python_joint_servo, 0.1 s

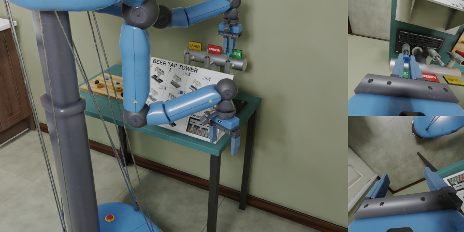R joints 41 -10 125 0 -113 -41, 290 -401 152, 1 -1 -100, 0 100 -1, 94. L joints -24 61 43 0 -104 45, 674 -52 315, 0 0 -100, -35 94 0, 17. Torso joints 737. Base. Camera -616 -1202 969, 55 66 -50, 76 -64 -1
right.servo_j([0.724, -0.181, 2.179, 0.001, -1.979, -0.724])
right.gripper.move(0.094)
left.servo_j([-0.423, 1.068, 0.746, 0.000, -1.818, 0.779])
left.gripper.move(0.017)
torso.move(0.737)
base.move(0.000, 0.000, 0.000)

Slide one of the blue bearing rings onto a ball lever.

left.servo_j([-0.430, 1.028, 0.806, -0.020, -1.808, 0.781])
left.gripper.move(0.000)
